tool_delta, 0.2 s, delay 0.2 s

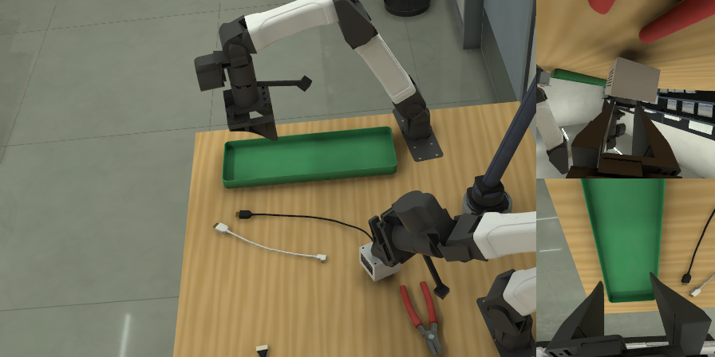R -142 1177 1396, 2 100 0, 11 0 -99, 75. L 68 1218 1039, -56 49 66, -78 -5 -63, 32. Camera 1293, -9 69 72, 99 13 0

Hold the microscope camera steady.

L497540524532497521490
